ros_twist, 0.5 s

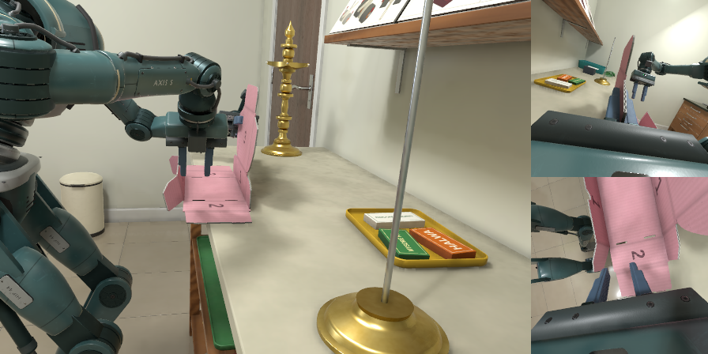R 371 -206 893, 0 45 -89, 100 -1 0, 36. L 502 42 962, 0 -99 17, -99 2 10, 2. Base. Camera 337 -1023 1096, 21 94 -25, 98 -20 6

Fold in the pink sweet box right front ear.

right_twist: {linear: {x: -0.044, y: -0.036, z: 0.034}, angular: {x: -0.35, y: 0.00, z: 0.01}}
right_gripper: {position: 0.036}
left_twist: {linear: {x: 0.000, y: 0.000, z: 0.000}, angular: {x: 0.00, y: 0.00, z: 0.00}}
left_gripper: {position: 0.000}
cmd_vel: {linear: {x: 0.000, y: 0.000}, angular: {z: 0.000}}
